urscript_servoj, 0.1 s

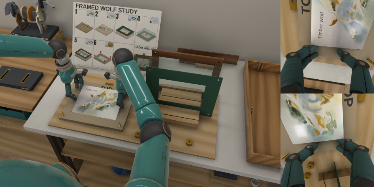R joints 83 13 -26 60 39 -105 44, 608 -24 844, 6 5 -100, 99 -8 6, 49, tips 0 -33 145, 12 33 147, -12 32 146. L joints 117 53 -114 78 -65 56 -135, 601 194 845, 7 -8 -99, -99 -11 -7, 49, tips 0 34 146, 12 -32 147, -12 -31 146. Torso joints 432. Base. Camera -58 -289 1636, 66 20 -73, 27 -96 -2
servoj([1.4442, 0.2266, -0.4570, 1.0432, 0.6745, -1.8276, 0.7762]) # right
rq_move(157) # right
set_thumb([0.000, -0.033, 0.145]) # right
set_index([0.012, 0.033, 0.147]) # right
set_middle([-0.012, 0.032, 0.146]) # right
servoj([2.0365, 0.9290, -1.9878, 1.3527, -1.1372, 0.9716, -2.3624]) # left
rq_move(157) # left
set_thumb([0.000, 0.034, 0.146]) # left
set_index([0.012, -0.032, 0.147]) # left
set_middle([-0.012, -0.031, 0.146]) # left
set_torso([0.432])
set_base([0.000, 0.000, 0.0000])

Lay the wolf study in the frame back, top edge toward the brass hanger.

servoj([1.4992, 0.2088, -0.4408, 0.9107, 0.7128, -1.8393, 0.7243]) # right
set_thumb([0.000, -0.034, 0.145]) # right
set_index([0.012, 0.032, 0.147]) # right
set_middle([-0.012, 0.032, 0.147]) # right
servoj([2.0053, 0.8928, -1.9497, 1.2482, -1.0577, 1.0747, -2.4530]) # left
rq_move(161) # left
set_thumb([0.000, 0.033, 0.146]) # left
set_index([0.012, -0.028, 0.146]) # left
set_middle([-0.012, -0.032, 0.146]) # left
set_base([0.000, 0.000, 0.0003])
